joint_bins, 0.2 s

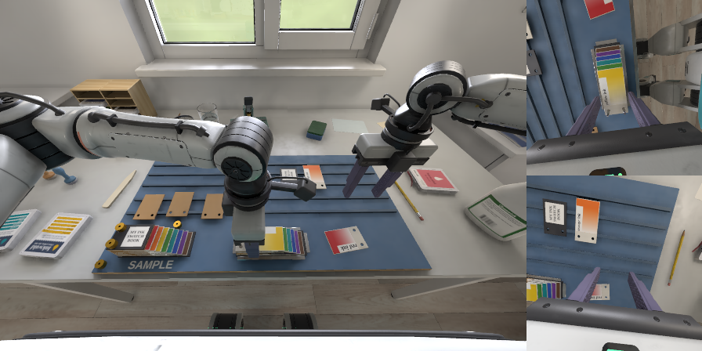R joints 104 57 -101 113 -83 88 -125, 418 -256 87, 0 0 -100, 1 -100 0, 66. L joints 90 18 -89 120 90 -91 12, 311 22 60, 0 0 -100, -100 -1 0, 66. Torso joints 240. Base. Head 0 49. Camera 148 0 456, 66 0 -75, 0 -100 0

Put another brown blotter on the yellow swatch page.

126 128 127 128 126 126 128 132 132 131 131 127 134 126 135 132 132 128 128 128 128 128
